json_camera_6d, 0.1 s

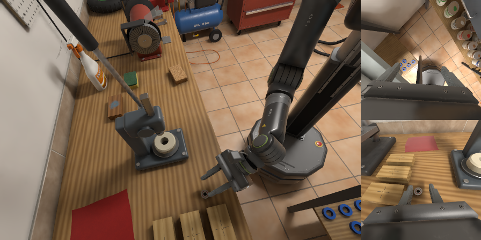R 89 204 554, -69 61 39, -37 -76 53, 42. L 554 335 355, 11 54 84, -83 -41 38, 110. Camera 640, -11 -54 -84
{"right": {"position": [0.089, 0.204, 0.554], "rotation": [-0.619, -0.226, -0.752, -0.368, -0.762, 0.533], "gripper": 0.042}, "left": {"position": [0.554, 0.335, 0.355], "rotation": [-0.547, 0.737, -0.397, -0.830, -0.412, 0.377], "gripper": 0.110}}

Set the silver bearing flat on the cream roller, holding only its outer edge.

{"right": {"position": [0.102, 0.208, 0.550], "rotation": [-0.619, -0.227, -0.752, -0.368, -0.762, 0.533], "gripper": 0.042}, "left": {"position": [0.554, 0.335, 0.355], "rotation": [-0.547, 0.737, -0.398, -0.829, -0.412, 0.377], "gripper": 0.110}}
